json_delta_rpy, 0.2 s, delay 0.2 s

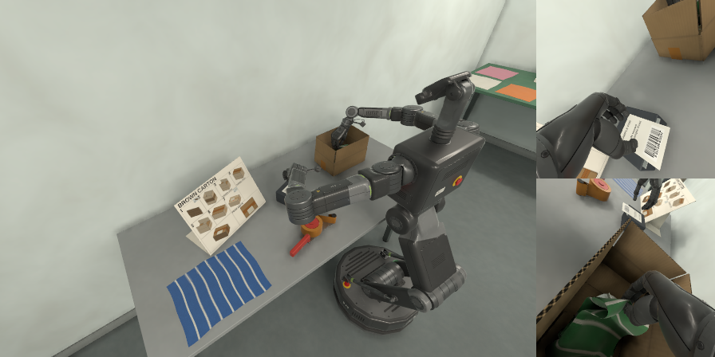R 560 -92 914, 0 -12 -99, 0 99 -12, 0, tips 9 48 120, 19 56 125, 2 59 127, -13 50 122, -27 51 109. L 436 331 932, 8 -3 -100, -94 34 -9, 44, tips 15 -18 124, 21 -77 125, 4 -76 125, -13 -77 121, -28 -79 109. Base. Camera -390 886 1876, 67 -33 -67, -50 -86 -8

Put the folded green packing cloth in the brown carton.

{"right": {"position": {"x": -0.1, "y": 7.9, "z": -7.8}, "rotation": {"roll": -0.8, "pitch": 0.3, "yaw": 0.0}}}
